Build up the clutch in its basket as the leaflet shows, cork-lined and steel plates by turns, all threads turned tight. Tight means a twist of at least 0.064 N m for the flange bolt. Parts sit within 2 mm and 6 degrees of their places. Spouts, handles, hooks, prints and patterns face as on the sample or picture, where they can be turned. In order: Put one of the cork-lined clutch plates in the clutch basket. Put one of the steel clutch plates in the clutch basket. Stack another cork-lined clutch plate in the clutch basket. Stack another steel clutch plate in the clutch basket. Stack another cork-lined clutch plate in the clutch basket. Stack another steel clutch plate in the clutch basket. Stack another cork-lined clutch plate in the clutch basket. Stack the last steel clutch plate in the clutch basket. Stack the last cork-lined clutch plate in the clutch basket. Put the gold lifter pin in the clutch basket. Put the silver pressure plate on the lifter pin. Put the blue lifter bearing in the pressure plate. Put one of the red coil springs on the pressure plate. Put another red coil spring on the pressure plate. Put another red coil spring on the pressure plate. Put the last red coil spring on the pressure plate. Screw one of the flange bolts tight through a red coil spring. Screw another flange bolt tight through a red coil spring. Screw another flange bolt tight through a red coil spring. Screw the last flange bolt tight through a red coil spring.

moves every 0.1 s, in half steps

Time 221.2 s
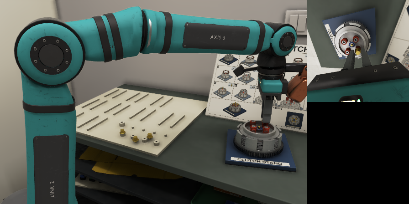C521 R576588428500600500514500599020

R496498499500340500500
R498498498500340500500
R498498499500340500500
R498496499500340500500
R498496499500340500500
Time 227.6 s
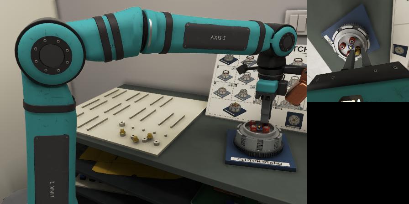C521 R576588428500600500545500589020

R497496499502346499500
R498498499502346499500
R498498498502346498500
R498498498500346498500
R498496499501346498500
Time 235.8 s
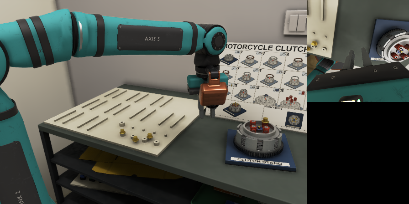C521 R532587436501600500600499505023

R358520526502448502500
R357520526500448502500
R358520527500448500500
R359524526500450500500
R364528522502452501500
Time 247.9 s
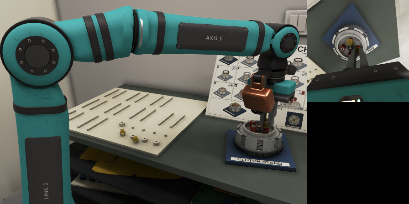C521 R574587419500600499566500425011

hold
R498498503503528500500
hold
hold
hold
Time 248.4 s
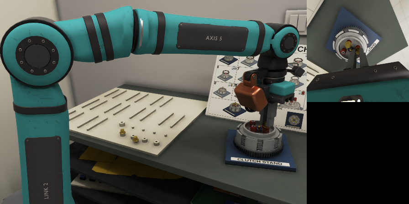C521 R573587419500600499551500414011

R498498499500500500500
hold
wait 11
R498498499500500500510
R498498499500500500509
hold
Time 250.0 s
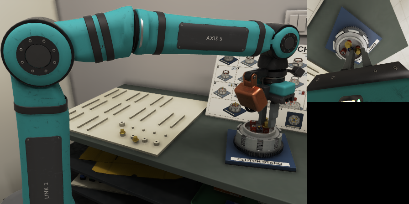C521 R574587419500600499551500414020

R497496498
R497496498501480498500
R497496501503438499500
R499498502503396499500
R499498502500366500500
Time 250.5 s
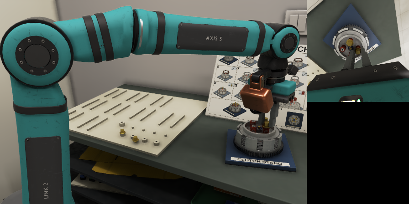C521 R574587420500600500575500434020

R499498501500354500500
R497498500500348500500
R497498499500346500500
R498498499500346500500
R498496498500346500500
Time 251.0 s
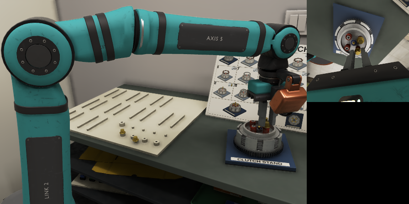C521 R574587420499600500596501527020

R496496499500346498500
R496496499501346498500
R497498498501346498500
R499498499500346500500
R499498498500346500500
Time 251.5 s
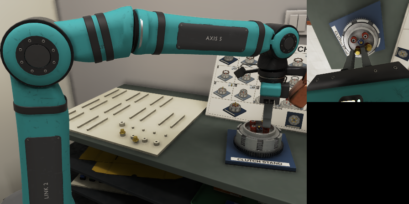C521 R574587420500600500529500596020

R497496499500346500500
R498496498502346500500
R496496498502346500500
R498498498502346500500
R498498499500346500500
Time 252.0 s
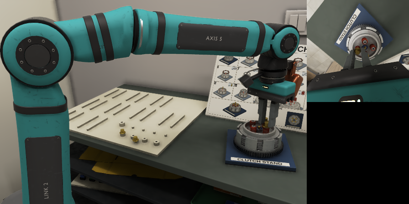C521 R574587420500600500434500575020

R498498499500346500500
R497496500500346500500
R496496498500346500500
R497496499500346500500
R498498498500346500500
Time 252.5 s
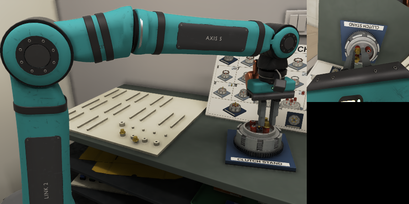C521 R574587420500600500401500485020

R498498498500346500500
R499498498500346500500
R496496498500366500500
R498496499500408500500
hold
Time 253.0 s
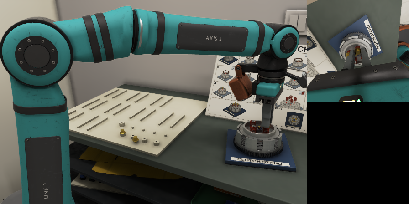C521 R574587419500600500447500415020

hold
R497498499
hold
R497498499500500500480
hold
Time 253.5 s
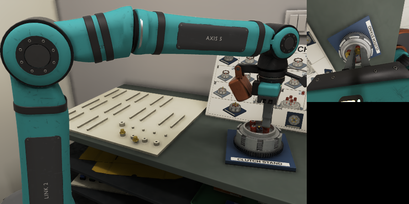C521 R574587419500600500451500413011

hold
hold
R497498499500520500500
R497498499500562500500
R497498499500606500500
R497498499500634500500
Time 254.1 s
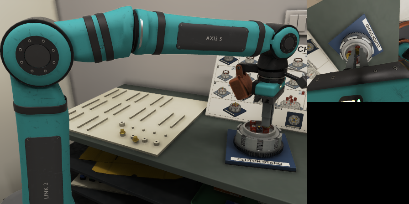C521 R574587419500600500432500426011

R499498499500648500500
R498498499500652500500
R498498499500654500500
R498498500500654500500
R498498500500654500500
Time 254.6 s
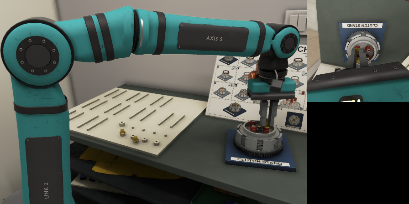C521 R574587419500600500401500515011

R498498498500654500500
R497498499500654500500
R497498499499654498500
R497498500499654499500
R498498499500654500500
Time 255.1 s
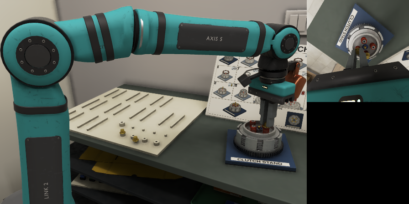C521 R574587419500600500460500592011

R498498499500654500500
R498498500500654500500
R498498500498654500500
R498498498500654500500
R497498499500654500500
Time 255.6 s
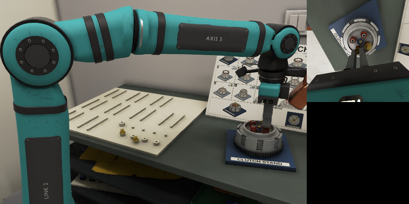C521 R574587419500600500556500583011

R497498499500654500500
R497498500499654501500
R498498499500654500500
R498498499500654500500
R498498500500654500500
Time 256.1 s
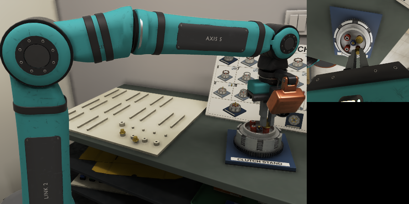C521 R574587419500600500600500497011

R498498500500654500500
R498498499500654500500
R497498499500634500500
R497498500500592500500
hold
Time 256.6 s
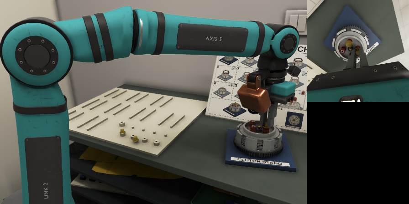C521 R574587419500600500558500418011

hold
hold
hold
hold
R498498499500500500510
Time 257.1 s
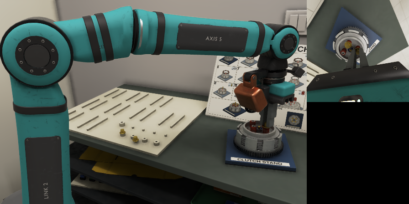C521 R574587419500600500551500414011

R498498499500500500509
hold
hold
R497496498500480500500
R497496498500438500500
R498496499500396500500
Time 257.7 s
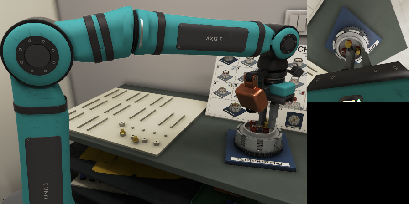C521 R574587419500600500558500419020

R498498499500366500500
R497498500500352500500
R497498500500348500500
R497498499500346500500
R498496499500346500500
